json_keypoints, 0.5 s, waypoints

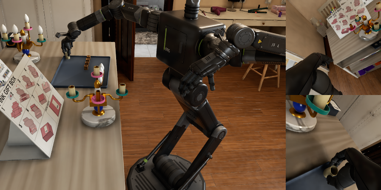R 326 -783 901, 0 0 -100, 12 -99 0, 24, tips 15 27 124, 24 65 125, 7 66 126, -10 40 66, -21 39 59. L 235 339 1184, 1 0 -100, -94 34 -1, 96, tips 15 12 123, 21 -106 124, 4 -106 125, -13 -107 122, -28 -104 102. Base. Camera 857 911 1652, -48 -70 -52, -84 54 5
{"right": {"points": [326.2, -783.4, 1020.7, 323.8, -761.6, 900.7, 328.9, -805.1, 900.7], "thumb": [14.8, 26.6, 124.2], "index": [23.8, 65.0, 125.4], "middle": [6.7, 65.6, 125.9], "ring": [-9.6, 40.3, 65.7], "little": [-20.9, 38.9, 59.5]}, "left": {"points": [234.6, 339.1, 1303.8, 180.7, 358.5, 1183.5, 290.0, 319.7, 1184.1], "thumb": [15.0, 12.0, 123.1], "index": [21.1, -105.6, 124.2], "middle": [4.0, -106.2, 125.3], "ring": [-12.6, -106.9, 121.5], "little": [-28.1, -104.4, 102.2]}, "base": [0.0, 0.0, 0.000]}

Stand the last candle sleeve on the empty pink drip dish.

{"right": {"points": [327.0, -781.7, 1024.9, 325.7, -768.4, 904.9, 328.7, -794.7, 904.9], "thumb": [15.7, 36.2, 121.5], "index": [22.9, 61.3, 124.1], "middle": [5.7, 60.3, 123.4], "ring": [-9.7, 40.3, 63.2], "little": [-20.9, 38.9, 57.0]}, "left": {"points": [234.6, 339.2, 1303.8, 180.7, 358.6, 1183.5, 290.0, 319.7, 1184.1]}, "base": [0.0, -0.1, 0.000]}
